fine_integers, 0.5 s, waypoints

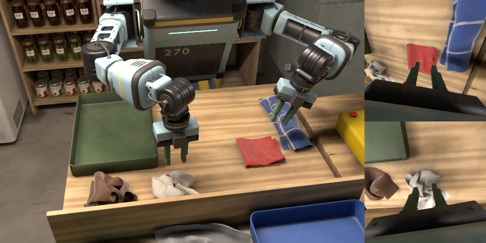R 640 -123 101, 0 -3 -100, -14 99 -3, 33. L 524 210 110, -1 -35 -94, 17 92 -34, 30. Base. Camera 1396 -199 832, -78 10 -62, 14 99 -1
64049,-12264,10126,2189,-31287,438,3330,52427,20977,10953,2668,30570,-5474,2972,0,0,0

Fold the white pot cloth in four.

64471,-8707,6406,-5346,-30872,547,3330,52397,20946,10927,2674,30571,-5493,2972,-8,0,0
